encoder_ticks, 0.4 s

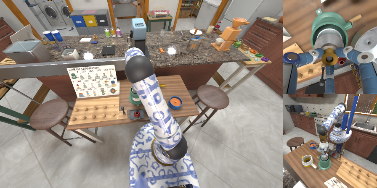R joints -36 38 -32 88 22 61 146, 554 125 211, -1 -1 -100, -84 -54 1, 26, tips 0 -22 145, 19 9 145, -17 10 145. Torso joints 576. Base. Head -6 54. Camera 13 143 800, 58 -7 -81, -11 -99 0
1635,2478,1682,3053,2295,2740,3708,26,0,-22,145,19,9,145,-17,10,145,576,0,0,2048,1974,2663

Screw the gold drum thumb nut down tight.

1635,2462,1678,3039,2283,2767,3700,31,0,-25,146,22,11,146,-19,11,146,576,0,0,2048,1974,2663
